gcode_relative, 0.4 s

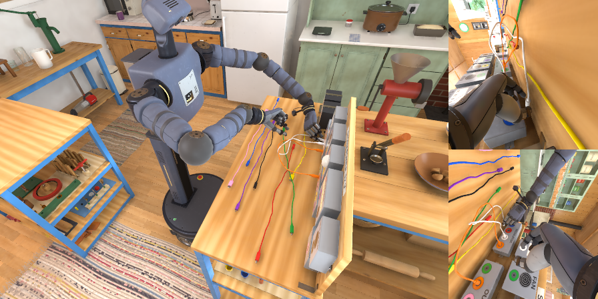R 543 22 1054, 82 0 -58, 0 100 0, 12, tips 15 27 124, 15 66 125, 6 43 74, -10 40 66, -21 39 59. L 693 233 876, 78 -24 -58, 27 96 -3, 13, tips 15 -28 124, 15 -66 125, 6 -44 74, -10 -40 66, -22 -39 60. Base. Camera 633 -747 1691, -32 64 -70, 92 39 -7

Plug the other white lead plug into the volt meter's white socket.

T1 G91 G1 X0.0 Y0.0 Z0.0 A0.0 B0.0 C0.0 S12.4
T2 G91 G1 X0.1 Y0.5 Z-7.6 A0.0 B-0.6 C0.0 S10.8
T2 M100 (thumb) -0.3 -2.4 -0.5
T2 M100 (index) 0.5 2.9 -0.4
